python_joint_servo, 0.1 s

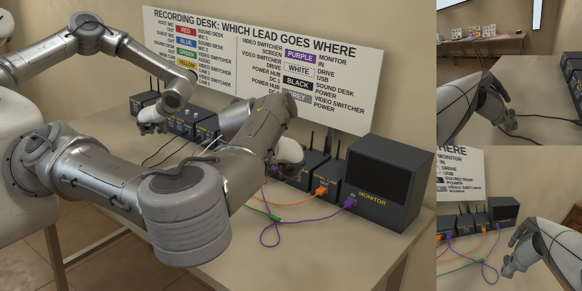R joints 124 119 -120 122 -105 55 -99, 500 -444 1091, 27 33 -91, 77 -64 0, 10, tips 17 32 122, 18 69 124, 7 47 80, -11 43 71. L joints 104 30 -109 80 -82 103 16, 604 134 973, 35 24 -90, 58 -82 1, 7, tips 17 -34 123, 18 -68 124, 7 -46 80, -10 -43 72. Torso joints 700. Base. Camera -238 -936 1609, 65 60 -45, 68 -73 0
right.servo_j([2.173, 2.075, -2.088, 2.135, -1.838, 0.968, -1.735])
right.gripper.move(0.010)
right.move_thumb(0.017, 0.032, 0.122)
right.move_index(0.018, 0.069, 0.124)
right.move_middle(0.007, 0.047, 0.080)
right.move_ring(-0.011, 0.043, 0.071)
left.servo_j([1.819, 0.521, -1.894, 1.390, -1.426, 1.793, 0.283])
left.gripper.move(0.007)
left.move_thumb(0.017, -0.034, 0.123)
left.move_index(0.018, -0.068, 0.124)
left.move_middle(0.007, -0.046, 0.080)
left.move_ring(-0.010, -0.043, 0.072)
torso.move(0.700)
base.move(0.000, 0.000, 0.000)

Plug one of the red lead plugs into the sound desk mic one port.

right.servo_j([2.173, 2.073, -2.087, 2.134, -1.838, 0.969, -1.733])
right.move_ring(-0.011, 0.043, 0.072)
left.servo_j([1.862, 0.486, -1.959, 1.393, -1.177, 1.797, 0.514])
left.move_thumb(0.017, -0.033, 0.123)
left.move_index(0.018, -0.067, 0.123)
left.move_middle(0.007, -0.047, 0.080)
